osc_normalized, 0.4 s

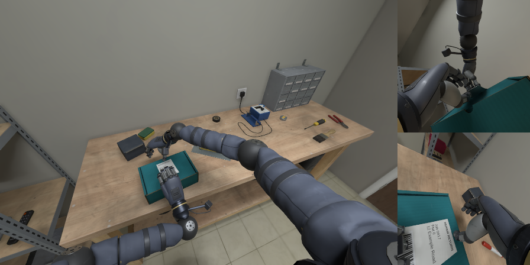R 664 41 102, 6 11 -99, 49 86 13, 57, tips 16 10 124, 21 82 125, 4 82 125, -12 82 122, -28 84 109. L 535 -12 124, 92 17 -35, -34 -7 -94, 23, tips 15 -26 123, 21 -64 126, 4 -64 125, -13 -65 122, -28 -67 109. Base. Camera 131 -24 679, 73 -21 -64, -28 -96 0

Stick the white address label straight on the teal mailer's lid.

[0.000, 0.000, 0.000, 0.000, 0.000, 0.000, -0.12, -0.007, 0.008, 0.003, 0.000, 0.000, 0.000, 0.000, 0.000, 0.000, 0.000, 0.000, 0.000, 0.000, 0.000, 0.000, 0.000, 0.000, 0.000, 0.000, 0.000, 0.000, 0.62, 0.000, -0.012, 0.003, 0.000, 0.000, 0.000, 0.000, 0.000, 0.000, 0.000, 0.000, 0.000, 0.000, 0.000, 0.000, 0.000, 0.000, 0.000]
